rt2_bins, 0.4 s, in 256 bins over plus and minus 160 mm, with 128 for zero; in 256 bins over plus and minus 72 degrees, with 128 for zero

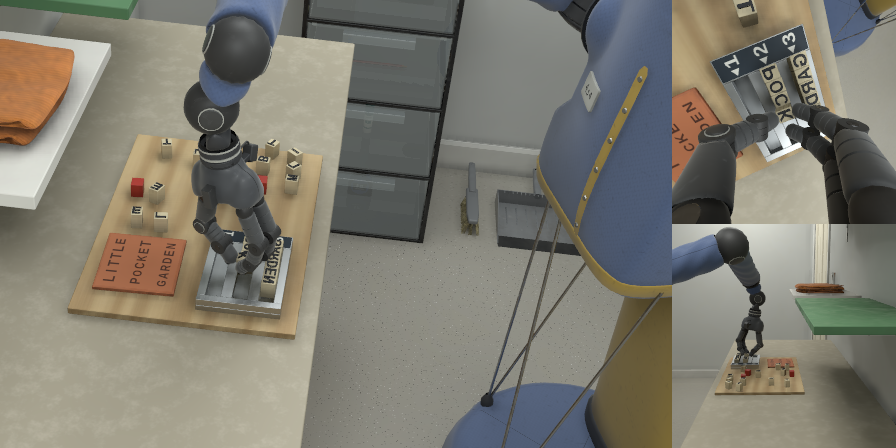R 729 56 68, -18 4 -98, -74 66 16, 12, tips 0 -18 176, 15 19 178, -15 13 176. Base. Camera 955 1358 1148, -22 -76 -61, -97 21 9

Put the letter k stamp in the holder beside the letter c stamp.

0 126 127 125 126 122 128 255 128 128 128 128 128 128 128 128 128 128 128 128
